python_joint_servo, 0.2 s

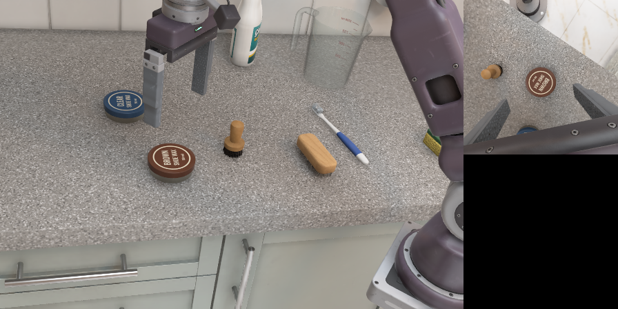R joints -3 34 3 82 -2 64 6, 555 -9 1047, 0 0 -100, 0 100 0, 110. Camera 148 602 1526, 35 -71 -61, -84 -53 13
arm.servo_j([-0.056, 0.593, 0.048, 1.428, -0.030, 1.120, 0.109])
arm.gripper.move(0.110)

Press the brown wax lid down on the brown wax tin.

arm.servo_j([-0.057, 0.590, 0.049, 1.421, -0.030, 1.131, 0.111])
